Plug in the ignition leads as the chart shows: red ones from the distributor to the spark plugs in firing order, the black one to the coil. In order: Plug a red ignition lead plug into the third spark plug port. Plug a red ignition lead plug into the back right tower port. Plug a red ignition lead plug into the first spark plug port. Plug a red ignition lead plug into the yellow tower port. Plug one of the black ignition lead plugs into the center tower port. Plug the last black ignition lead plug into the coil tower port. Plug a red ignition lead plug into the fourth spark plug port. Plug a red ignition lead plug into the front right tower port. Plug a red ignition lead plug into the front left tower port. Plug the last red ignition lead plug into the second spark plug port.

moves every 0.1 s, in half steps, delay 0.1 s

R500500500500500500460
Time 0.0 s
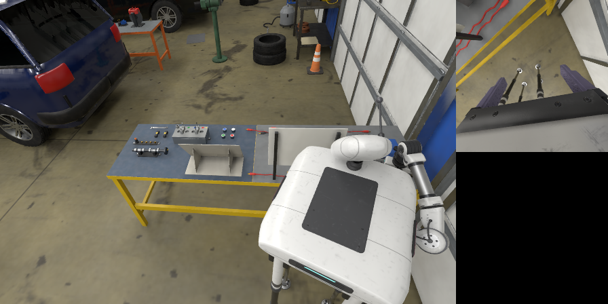C545 R674756444505599512587501450110e670742357

R504502505501500498460
R509504515505500494460e494492498
R518508532509500489460e484474495
R527512546514500485460e475462493
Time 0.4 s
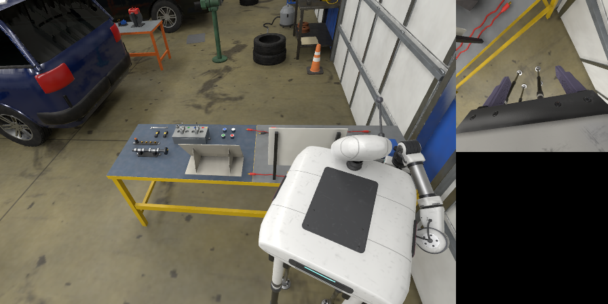C545 R676757448509598515587499450077e668739357

R535516560519500479463e486474499
R540518566521500476500e507496508
R541516567521498476500e520508513
R538514562520498478500
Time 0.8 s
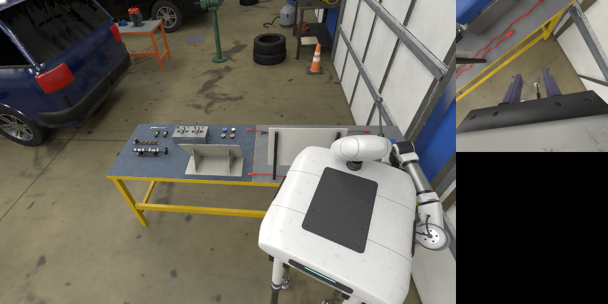C545 R684761461524593529586493450040e669737359

R529512550516500482500
R519508535513500487500
R510504520506500492500
R505502506502500497500
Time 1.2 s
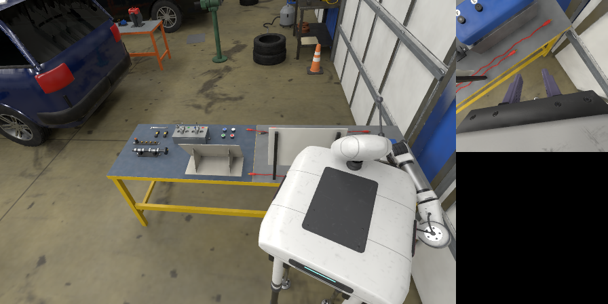C545 R688763469533587537586489450040e672738361

R502500501
hold
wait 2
B500501500
B499503500
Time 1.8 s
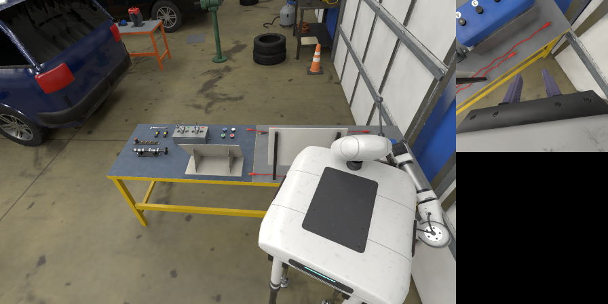C545 R689763470533587537586489450040e672738361

B498505500
B498506500
B497507500
B497508500
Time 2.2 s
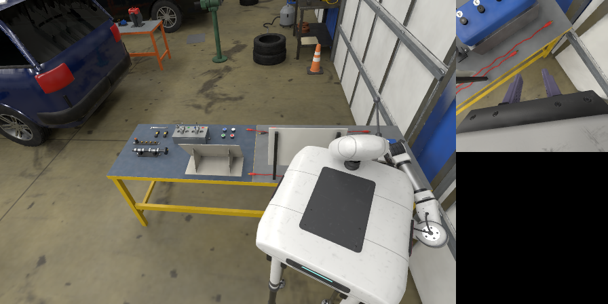C545 R686763470533587537586489450040e669738361

B496510500
B496512500
B495513500
B495514500
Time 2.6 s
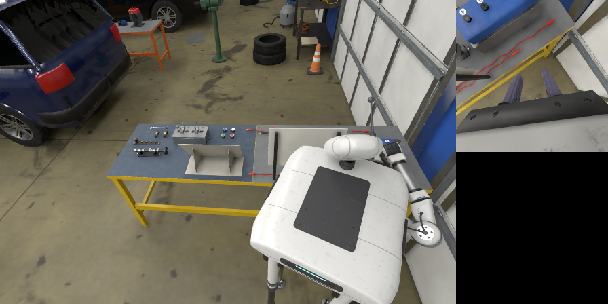C545 R681763471533587537586489450040e664738362

B495515500
B494517500
B493518500
B493520500
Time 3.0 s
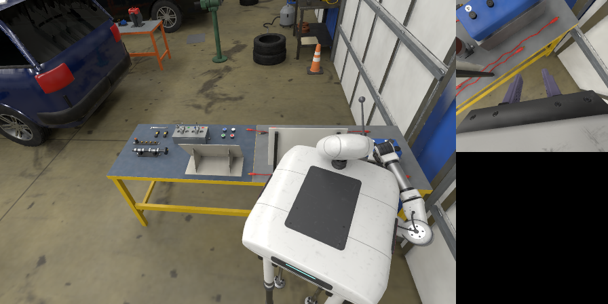C545 R673763472533587537586489450040e656738363

B493521500
B492522500
B491523500
B491524500
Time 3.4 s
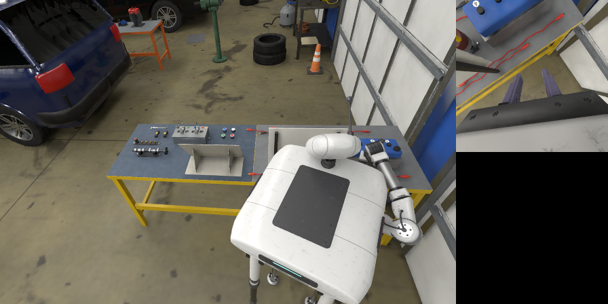C545 R663763474533587537586489450040e646738365

B491526500
B491527500
B490528500
B489529500
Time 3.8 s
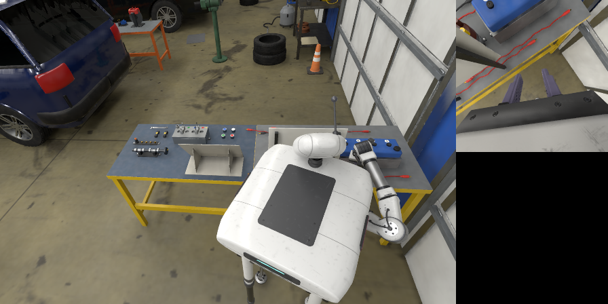C545 R651763477533587537586489450040e634738368

B489530500
B489532499
B488533499
B488534500
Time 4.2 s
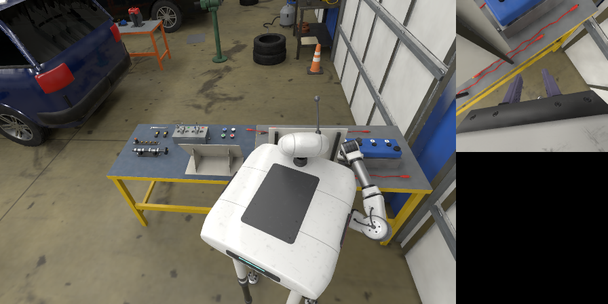C545 R637763479533587537586489450040e619738370

B488534501
B487535500
B487536500
B486537500
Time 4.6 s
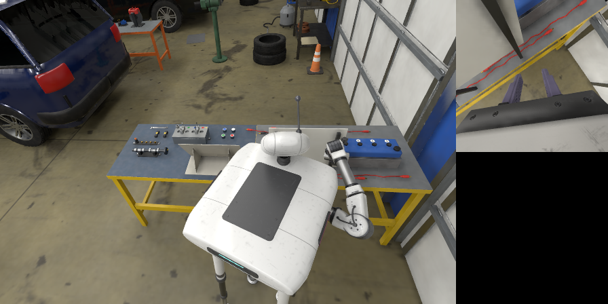C545 R620763482533587537586489450040e603738373

B486538500
B486539500
B486540500
B485541500
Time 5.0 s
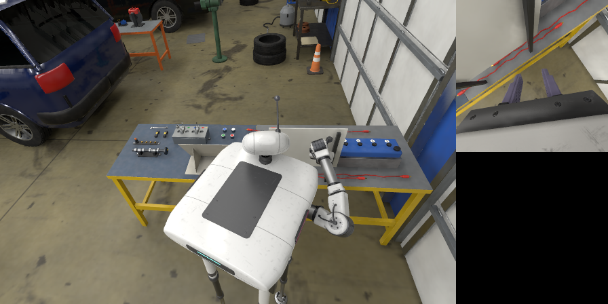C545 R602763486533587537586489450040e585738377

B485541499
B485542499
B485542500
B485543500
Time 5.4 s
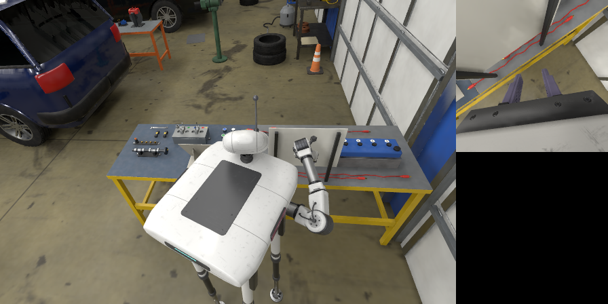C545 R583763489533587537586489450040e566738380

B484543500
B484544500
B484545500
B484545500
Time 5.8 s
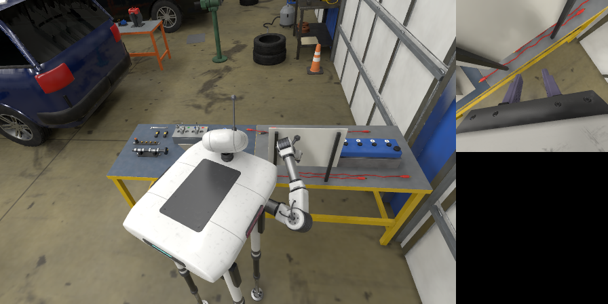C545 R563763493533587537586489450040e546738384

B483545500
B483546500
B484546500
B484546500
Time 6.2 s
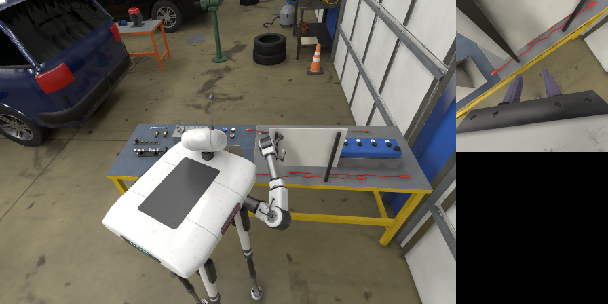C545 R542763497533587537586489450040e525738388

B483546500
B483547500
B483547500
B483547500
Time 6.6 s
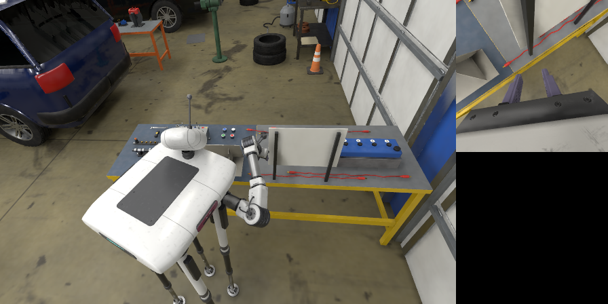C545 R521763501533587537586489450040e503738392

B483547500
B483547499
B483547499
B483546500
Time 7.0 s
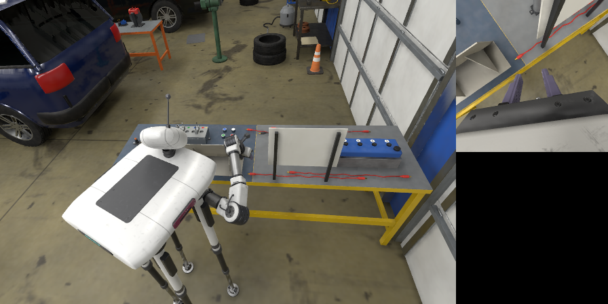C545 R499763505533587537586489449040e482738396

B483546500
B484546500
B484547500
B483546500
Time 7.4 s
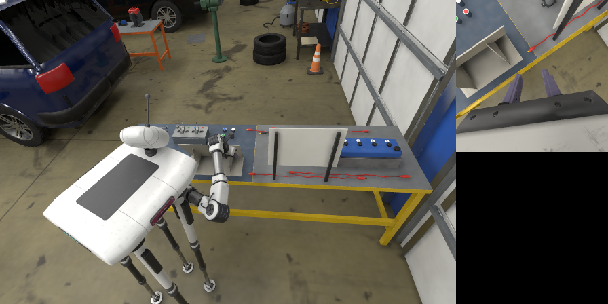C545 R478763509533587537586489449040e461738400

B483546500
B484545500
B484545500
B484544500
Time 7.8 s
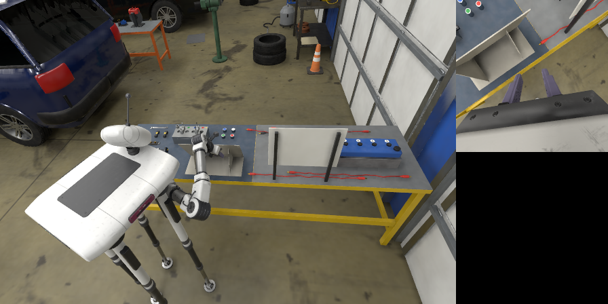C545 R457763513533587537586489449040e440738404

B484544500
B484543500
B484543500
B485542500
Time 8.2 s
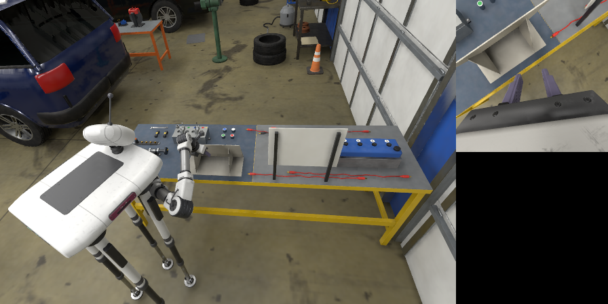C545 R437763516533587537586489449040e420738407

B485542500
B485541500
B486540499
B486539499
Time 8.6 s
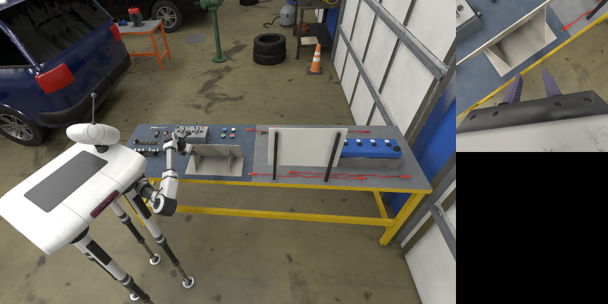C545 R418763520533587537585489449040e401738411

B486539500
B486538500
B487537500
B487536500
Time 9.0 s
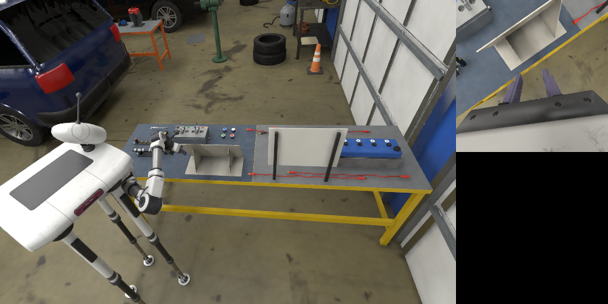C545 R401763523533587537585489449040e383738414

B487535500
B488534500
B488533500
B488532500
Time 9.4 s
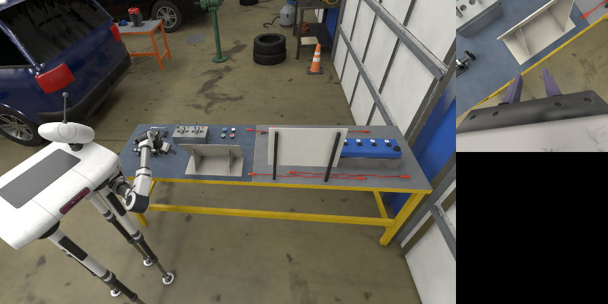C545 R385763526533587537585489449040e368738417

B489531500
B489530500
B490529500
B490528500
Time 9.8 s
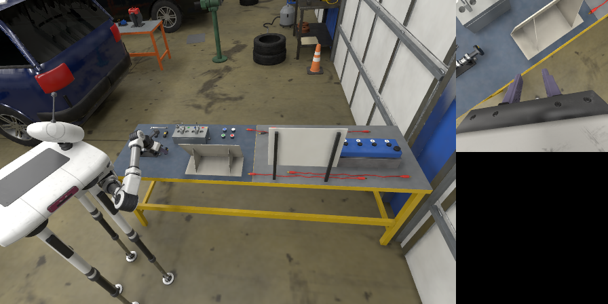C545 R371763529533587537585489449040e354738420

B490527500
B491525500
B492524500
B492523500
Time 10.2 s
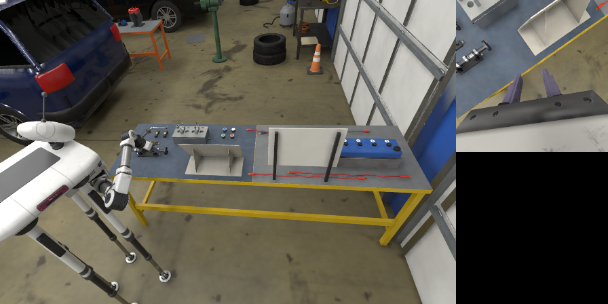C545 R360763531533587537585489449040e342738422

B492522500
B492520500
B493519500
B494518500
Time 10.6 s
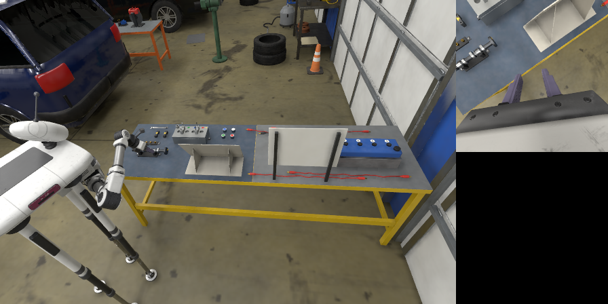C545 R350763533533587537585489449040e332738424

B494516500
B494515500
B495514500
B496512500
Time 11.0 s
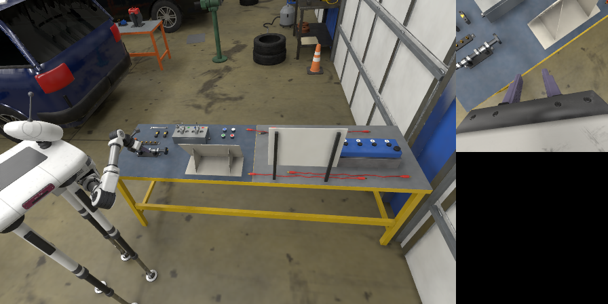C545 R343763534533587537585489449040e325738425

B496511500
B497510500
B497508500
B497506500
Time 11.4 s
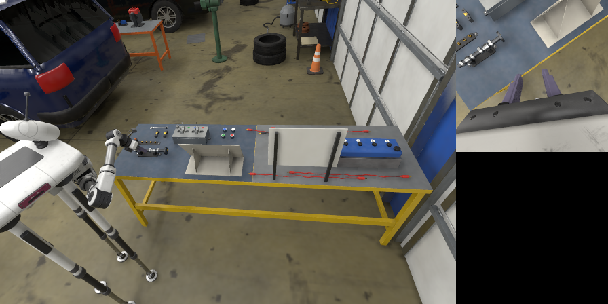C545 R338763535533587537585489449040e321738426

B498505500
B499504499
B499503500
hold
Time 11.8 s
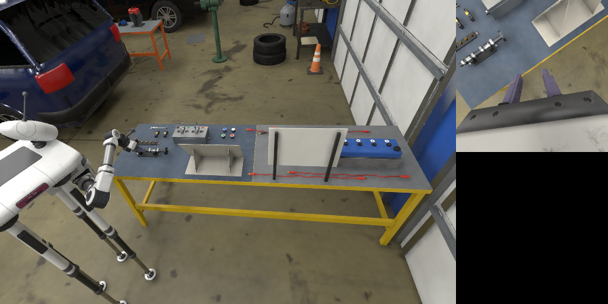C545 R337763535533587537585489449040e319738426

B500501499
B499503496
B498506494
B497509492
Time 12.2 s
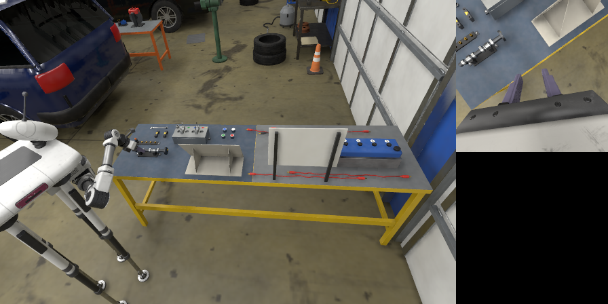C545 R336763535534587537585489448040e318738426

B497511490
B496513488
B495516486
B494518483
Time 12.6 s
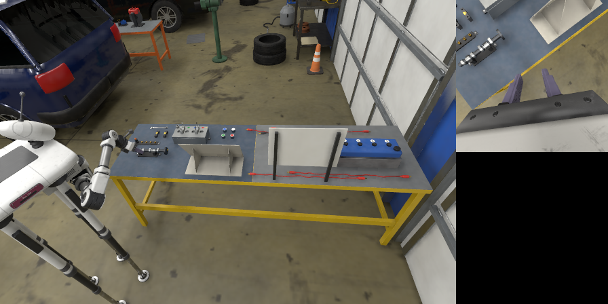C545 R334763532535587535583489445040e311738424

B494520481
B494523479
B493525477
B492527475
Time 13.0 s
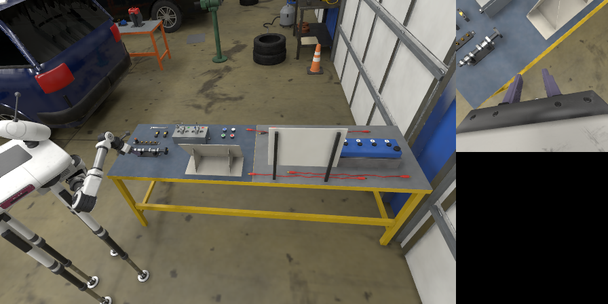C545 R330763528537587533579489440040e300738422

B491529473
B491531471
B491533469
B490535468
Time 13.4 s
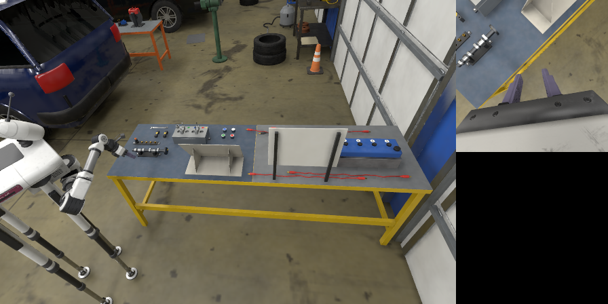C545 R324763522540587530574489434040e285738419

B490536466
B489538465
B489539464
B489540463
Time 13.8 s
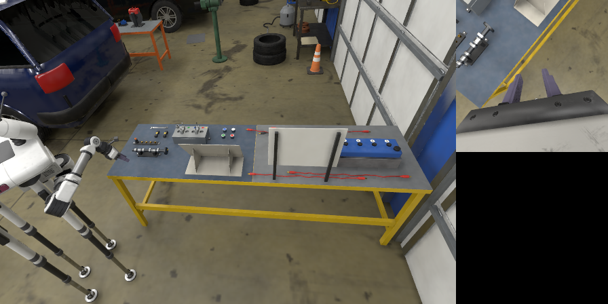C545 R316763517543587525566489426040e266738418

B489542461
B488543460
B488544459
B488544459
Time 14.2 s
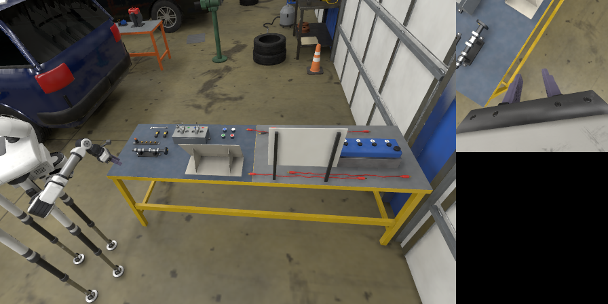C545 R306763511546587520557489419040e245738419

B487545458
B487545458
B487546458
B488546457
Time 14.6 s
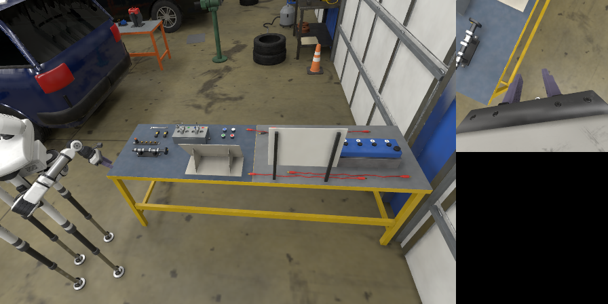C545 R295763506548587514546489412040e223738423

B488546457
B487546457
B487546458
B487546458
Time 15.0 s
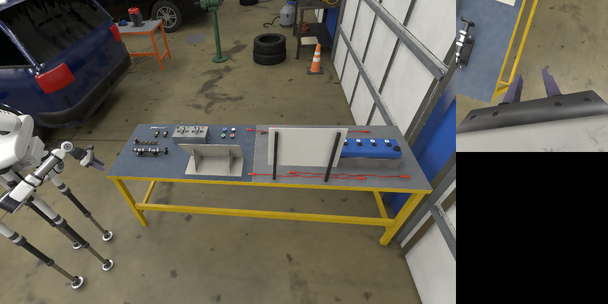C545 R283763503549587508534489407040e200738430

B488545458
B488544459
B488544460
B488543460
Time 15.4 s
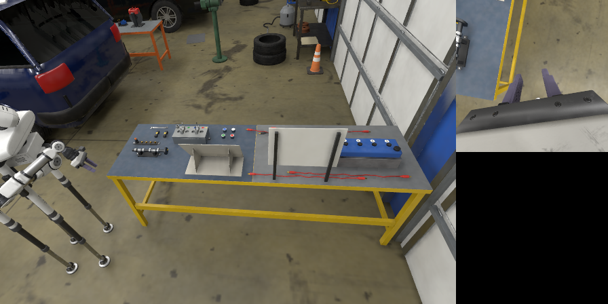C545 R271763502550587501522489403040e180738440

B488542461
B489540462
B489539464
B489538465
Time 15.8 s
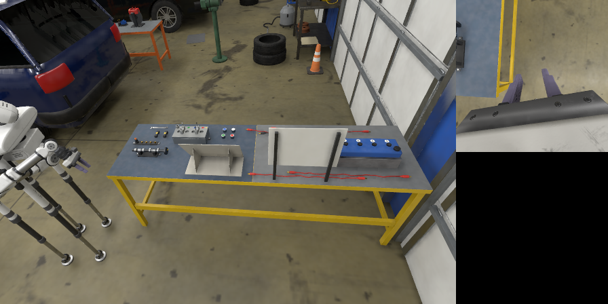C545 R261763502550587495511489401040e163738451

B490536466
B490534468
B490533470
B491531471
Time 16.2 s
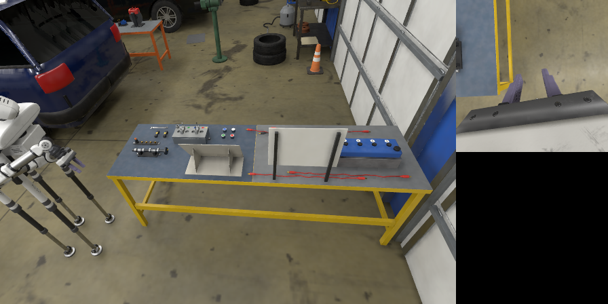C545 R252763503549587491501489401040e149738462

B492529473
B492527475
B493525477
B493523479
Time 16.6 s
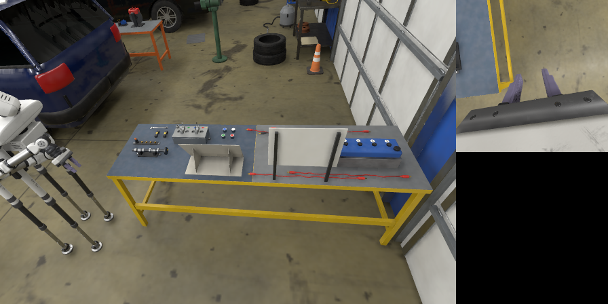C545 R244763504548587487493489401040e139738471

B494520481
B495518483
B495516485
B496513487
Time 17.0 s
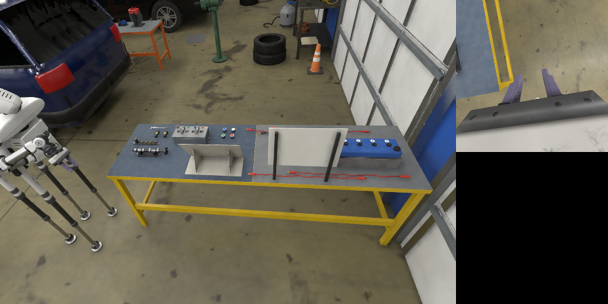C545 R240763505547587484488489401040e133738478

B497510490
B497508493
B498506495
B499504497
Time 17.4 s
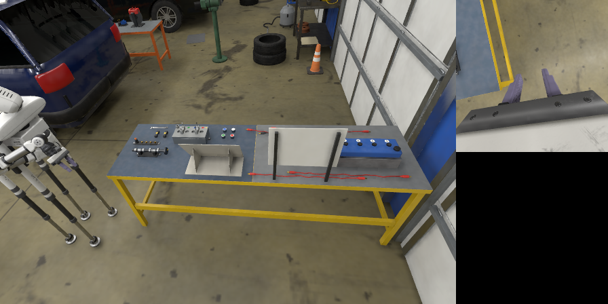C545 R237763506547587483485489402040e130738481

hold
hold
hold
hold
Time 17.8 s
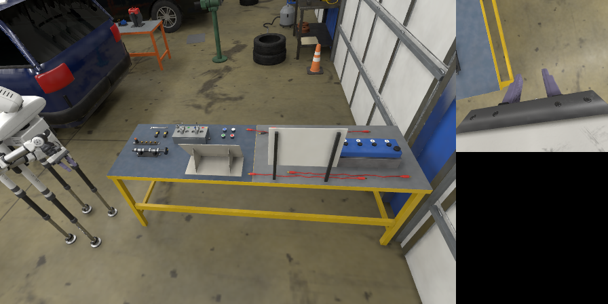C545 R237763506547587483485489402040e130738482

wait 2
B500502500
B501504500
B501506500
B501507500
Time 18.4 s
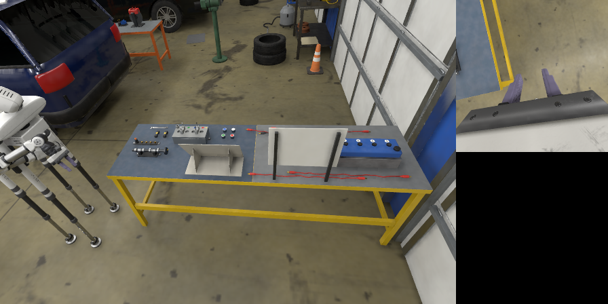C545 R238763507547587483485489402040e130738483

B501509500
B502511500
B502512500
B502513500
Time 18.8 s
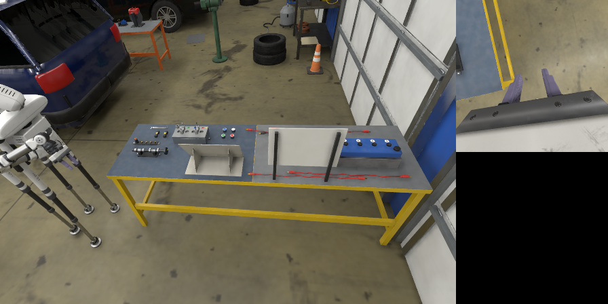C545 R239763511547587483485489402040e132738487

B502515500
B503517501
B503519501
B503520500
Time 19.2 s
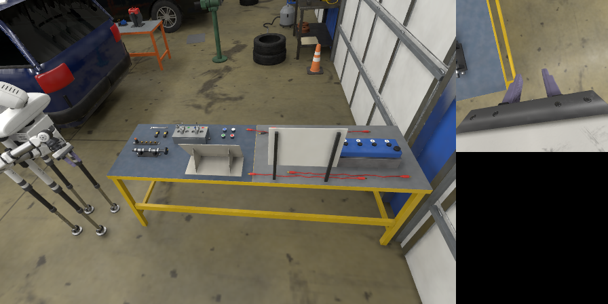C545 R241763518547587483485489402040e134738494

B503522500
B503523500
B504524500
B504526500
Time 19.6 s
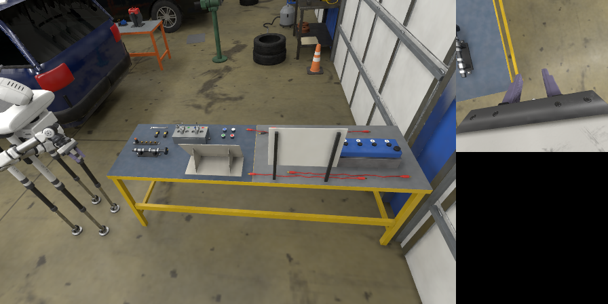C545 R244763527547587483485489402040e137738504

B504528501
B504529501
B505530500
B505531500
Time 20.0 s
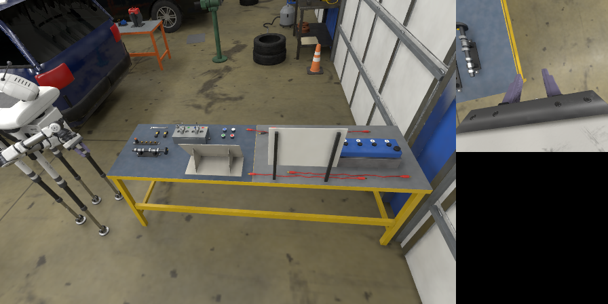C545 R248763540547587483485489402040e141738516

B505532500
B505533501
B505535501
B505536500
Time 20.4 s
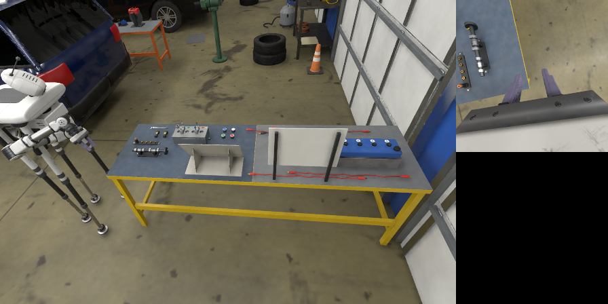C545 R252763553547587483486489402040e145738530

B506537500
B506538500
B506539501
B506540501
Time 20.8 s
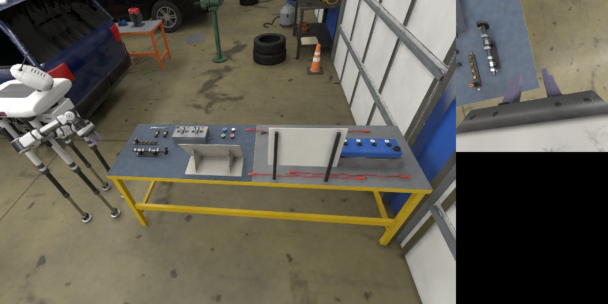C545 R257763569547587483486489402040e150738547

B506541501
B506542500
B506542500
B507543500
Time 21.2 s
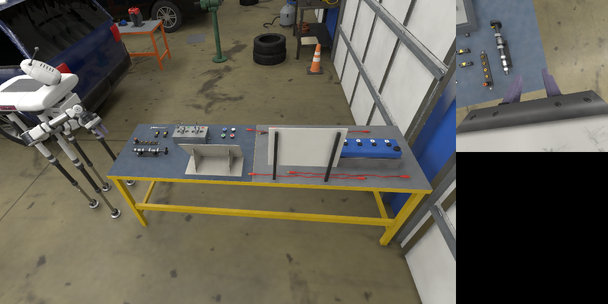C545 R262763587547587483486489402040e156738564

B507543501
B507544501
B506545501
B507545500
